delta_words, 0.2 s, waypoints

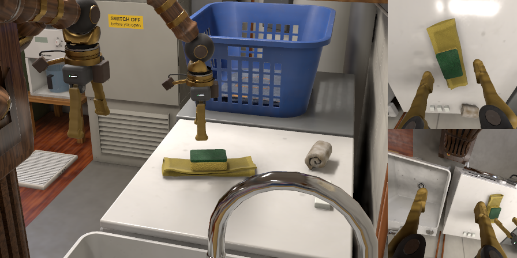R -208 402 922, 0 100 0, 28 0 96, 100. L 13 548 1207, 1 100 -1, -3 1 100, 85. Camera 670, 0 42 91, 100 1 0

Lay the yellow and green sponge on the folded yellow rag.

R right 0 tipaway 0 L left 32 up 40 away 21 tipaway 0
